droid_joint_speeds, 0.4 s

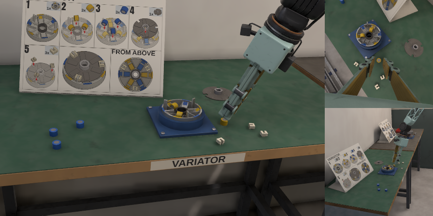R joints -6 35 111 38 22 -73, 818 161 57, 25 26 -93, 71 -71 0, 34. Torso joints 22. Camera -11 604 529, 84 -26 -47, -25 -96 7

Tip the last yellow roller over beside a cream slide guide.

[0.00, 0.07, 0.03, 0.18, -0.08, -0.18, 0.84, 0.000]
